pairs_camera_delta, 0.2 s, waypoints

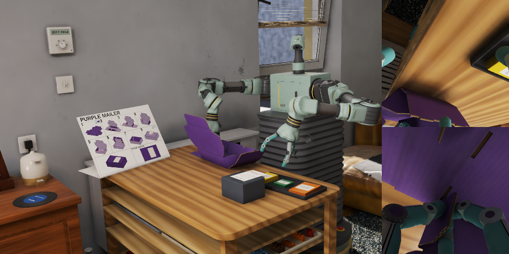R 89 114 2049, -10 99 11, 50 14 -85, 0, tips 0 -8 142, 4 5 141, -6 5 142. L 376 125 1754, -31 89 33, 13 39 -91, 130, tips 0 73 147, 63 -37 147, -63 -37 146. Base. Camera 1312, -6 -98 -20

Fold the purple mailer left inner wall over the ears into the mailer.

R: position x=+0 y=+8 z=+2 rotation rx=+0.4 ry=+0.1 rz=-0.5 grip=+22 thumb thumb_x=+0 thumb_y=+20 thumb_z=-14 index index_x=-22 index_y=-16 index_z=-21 middle middle_x=+25 middle_y=-16 middle_z=-23 | L: position x=-5 y=+22 z=+6 rotation rx=+0.0 ry=+0.7 rz=+1.0 grip=+1 thumb thumb_x=+0 thumb_y=+0 thumb_z=+0 index index_x=+0 index_y=+0 index_z=-1 middle middle_x=+0 middle_y=+0 middle_z=+0 | base forward=+0 left=+0 turn_left=+0.0
